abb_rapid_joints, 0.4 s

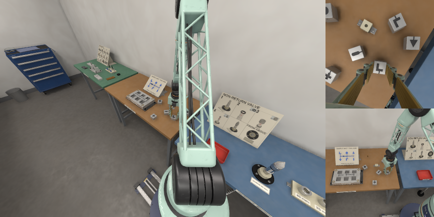R joints 49 45 125 0 9 -160, 434 -463 41, 0 0 -100, -93 -36 0, 47. Torso joints 225. Camera 35 148 819, 49 -54 -69, -74 -67 0
MoveAbsJ [48.9,45.5,125.2,0.3,9.5,-160.4], vmax, fine, tool0;
g_MoveTo 47.4;
Set_torso [224.7];

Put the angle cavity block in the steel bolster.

MoveAbsJ [48.8,44.4,125.4,0.4,10.3,-160.3], vmax, fine, tool0;
g_MoveTo 37.3;
